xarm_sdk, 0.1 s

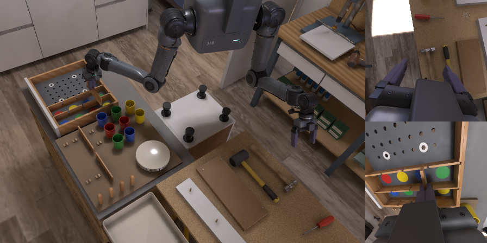R -175 -626 132, 6 -16 -99, -33 93 -17, 5. L 559 280 305, 50 -1 -87, 0 -100 1, 94. Camera 1136 -646 1443, -57 27 -78, 30 95 11
right.set_servo_cartesian([-174.8, -626.4, 131.7, -170.1, 0.4, -160.4])
right.set_gripper_position(45)
left.set_servo_cartesian([558.5, 280.2, 305.4, 179.6, -30.0, 0.1])
left.set_gripper_position(850)

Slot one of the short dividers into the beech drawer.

right.set_servo_cartesian([-176.8, -625.5, 125.7, -170.2, 0.3, -160.4])
right.set_gripper_position(0)
left.set_servo_cartesian([558.6, 280.2, 305.2, 179.7, -30.0, 0.2])
